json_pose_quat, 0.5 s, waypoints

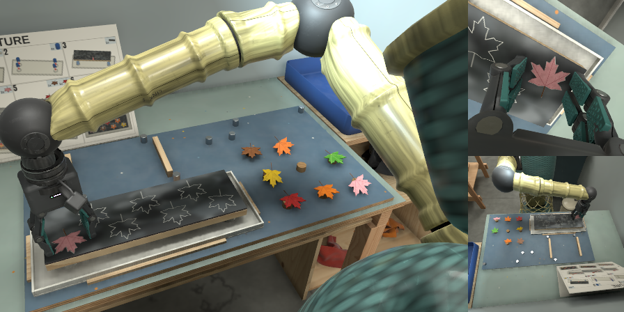R 575 270 84, 1 0 -100, -14 99 0, 63. Camera 26 230 649, 69 -37 -62, -44 -89 4
{"arm": {"position": [0.575, 0.270, 0.084], "rotation": [0.007, -0.071, 0.997, 0.001], "gripper": 0.063}}

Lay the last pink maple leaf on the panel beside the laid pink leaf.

{"arm": {"position": [0.546, 0.077, 0.096], "rotation": [0.014, -0.072, 0.997, -0.038], "gripper": 0.060}}
